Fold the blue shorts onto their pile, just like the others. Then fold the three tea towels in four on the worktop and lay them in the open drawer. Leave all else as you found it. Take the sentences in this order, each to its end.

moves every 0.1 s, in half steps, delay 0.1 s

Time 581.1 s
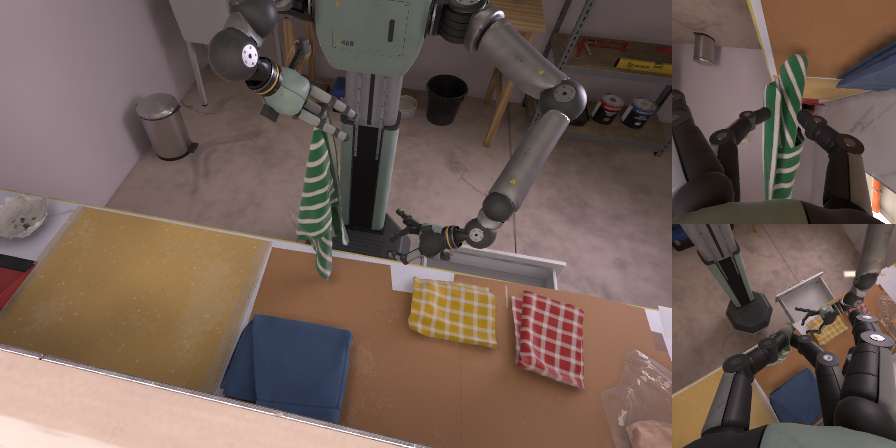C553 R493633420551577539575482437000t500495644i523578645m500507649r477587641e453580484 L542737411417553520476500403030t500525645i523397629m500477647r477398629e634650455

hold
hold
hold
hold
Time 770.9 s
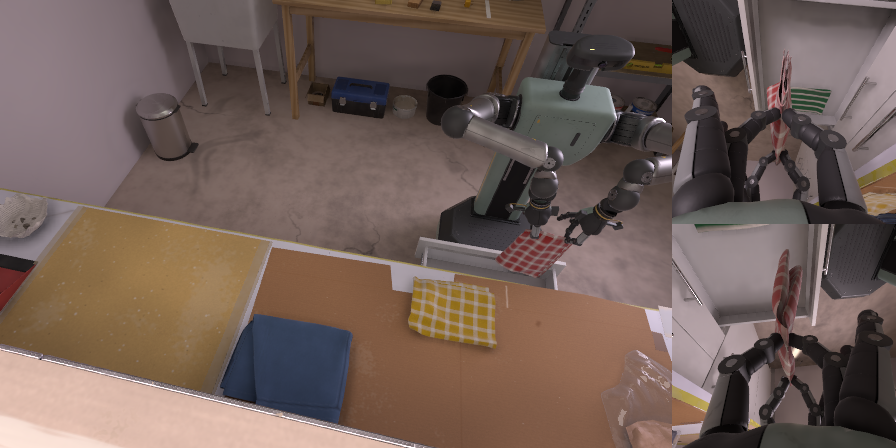C553 R669784457523597498523497597001t500491644i523586642m500509644r477578645e596708506 L696783451479597508477503403000t500507645i523416643m500489648r477422645e783706465

R501528502e502538501 L501530502e499536502
R501520502e502528499 L501522502e498528501
R501512502e502516499 L501512502e498518499
R501506502e501508498 L501506502
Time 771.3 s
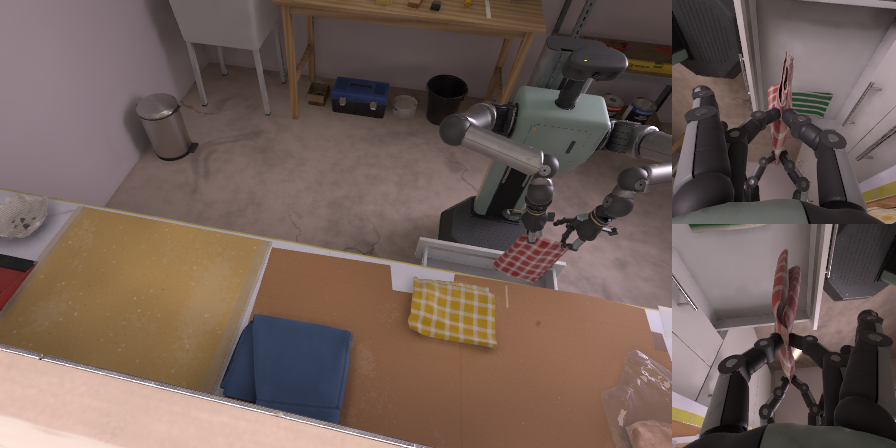C553 R669790457523597498523497597001t500491644i523586642m500509644r477578645e596715507 L696790451479597508477503403000t500507645i523416643m500489648r477422645e783714465

hold
hold
hold
hold
R502502508 L503502510
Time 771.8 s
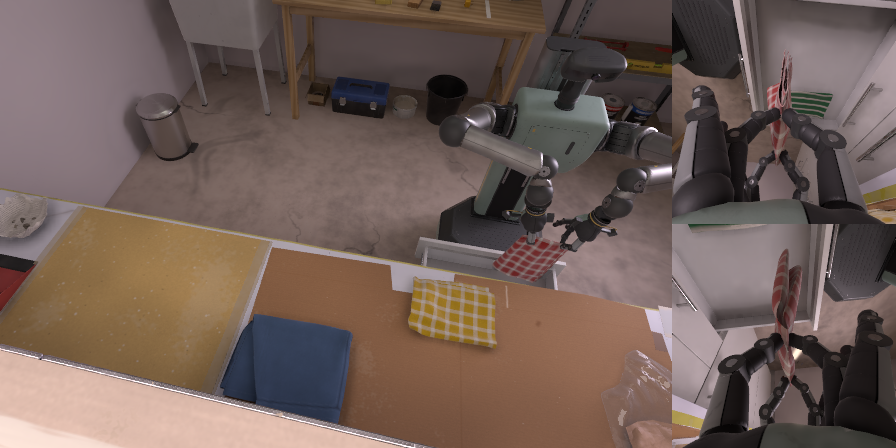C553 R669791457523597498523497597001t500491644i523586642m500509644r477578645e596716507 L696791451479597508477503403000t500507645i523416643m500489648r477422645e783714465

R505502515502500499500e498492507 L505502517502500499500
R507502525501500498500e497486511 L505502526502500501500
R508504533503500497500e493494510 L507504531504498501500
R510506541505500496500 L512506540507498502500
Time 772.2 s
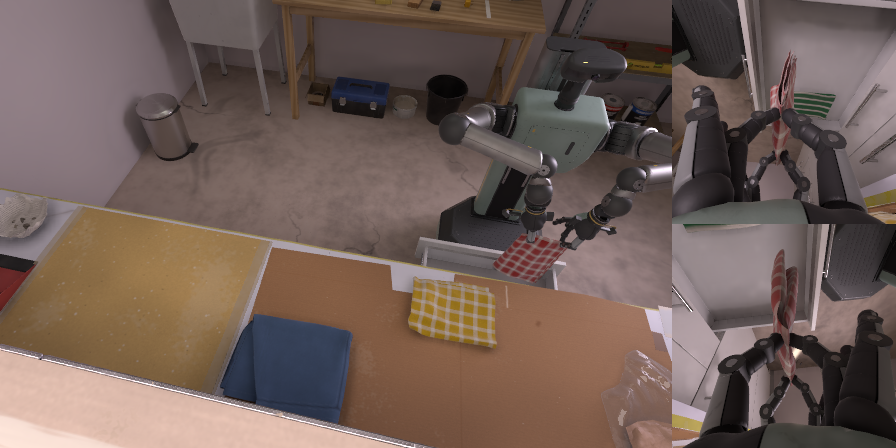C553 R670792460523597499523496597001t500491644i523586642m500509644r477578645e595714508 L697792454479597509477504403000t500507645i523416643m500489648r477422645e785715465

R511506545505498496500 L512508547507500502500
R514506548505498496500 L512508549507500502500
R513506550505500494500 L513506550507500502500
R513506550507500494500 L513506552509498502500
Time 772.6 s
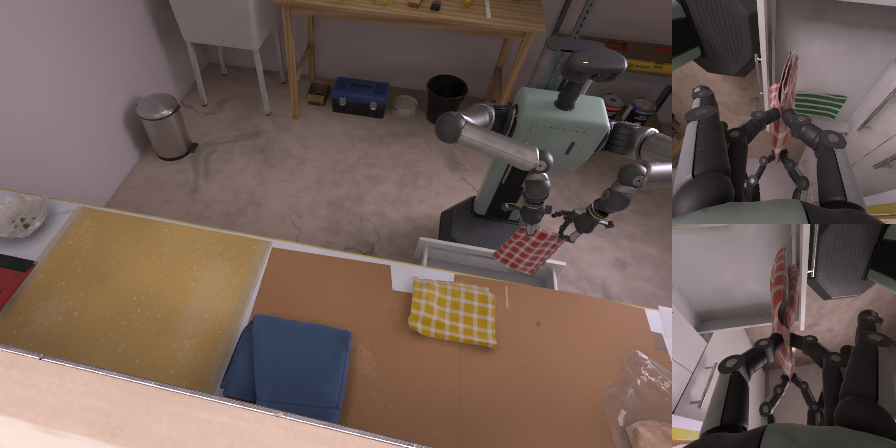C553 R673794470526596503522491597001t500491644i523586642m500509644r477578645e591717511 L700794465477596514478509403000t500507645i523415643m500489648r477422645e791719466

R513506552509500495500 L513506552510498499500
R513506552511500495500 L513506550510500499500
R513504552511500495500 L513504552511500501500e516508504
R513504552509500495500 L513504552511500501500e518508505
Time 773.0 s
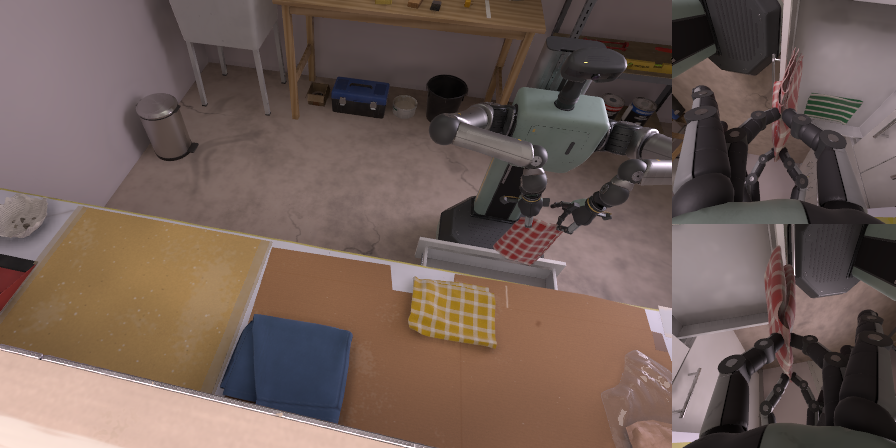C553 R676795482530595509522484596001t500491644i523586642m500509644r477578645e588720512 L702795476477595521479516404000t500507645i523415643m500489648r477422645e795721467

R513504550509500495500 L513506550511500501500e516510504
R512508547509500495500 L512508547511500501500
R509512545507500496500 L511512545508500500500
R510524547 L510524547
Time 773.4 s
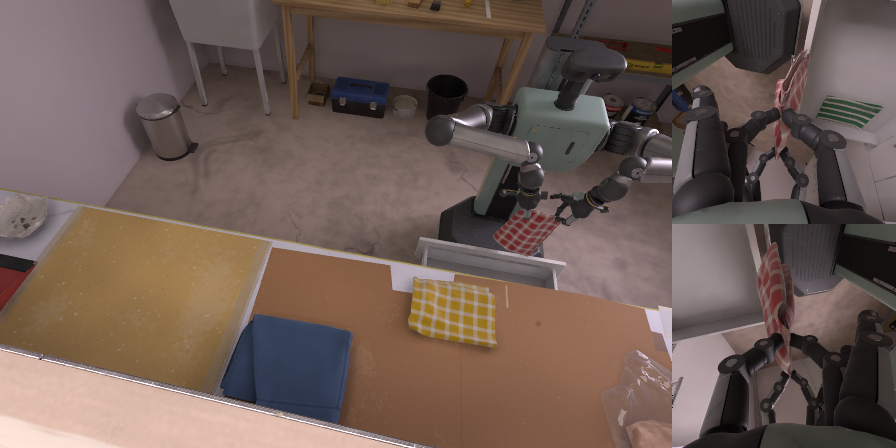C553 R678796491533593514521478595001t500491644i523586642m500510644r477578645e586722513 L705796485476593527479522405000t500507645i523415643m500489648r477422645e798722467

R510532543502500499500 L509532543
R507540531 L507540529
R503542516 L504542513
R502540506 L502540506
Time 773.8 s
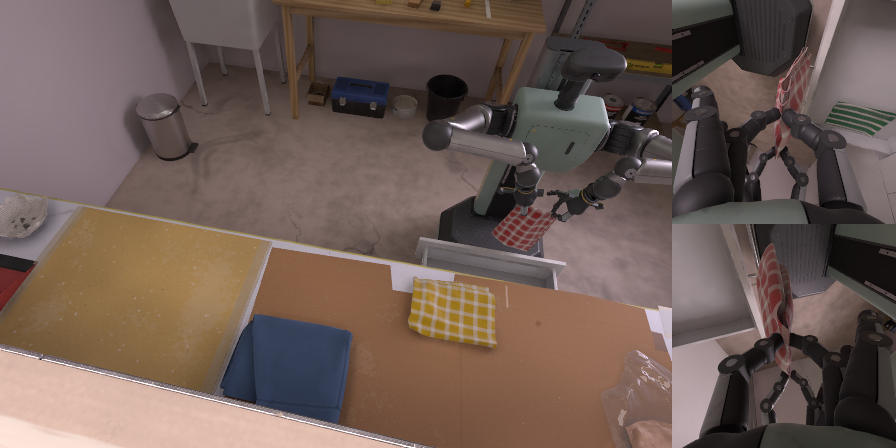C553 R680803500534593516521476595001t500491644i523586642m500510644r477578645e585726512 L707803494477593529479524405000t500507645i523415643m500489648r477422645e798727466

R501534502 L501534504
R501526502 L501526502
R499518502 L501518502
R499508502 L501510502
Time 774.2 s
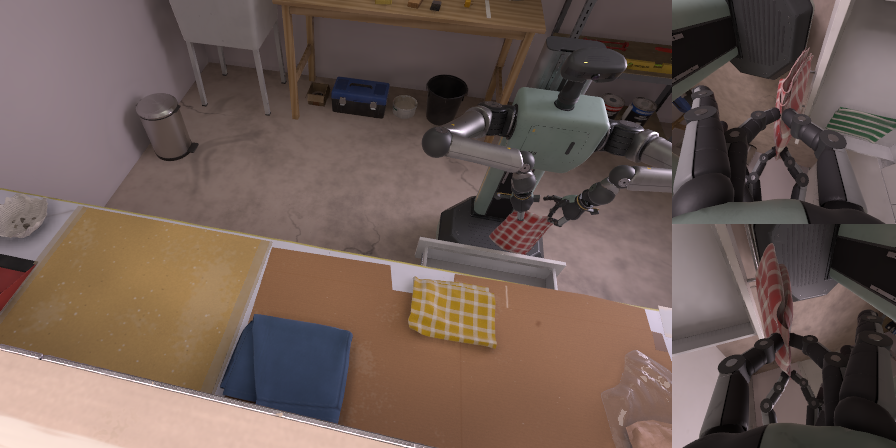C553 R680812500534593517521475595001t500491644i523586642m500510644r477578645e585732510 L707812494477593529479524405000t500507645i523415643m500489648r477422645e797732464

R501502502 L501502502
hold
hold
hold
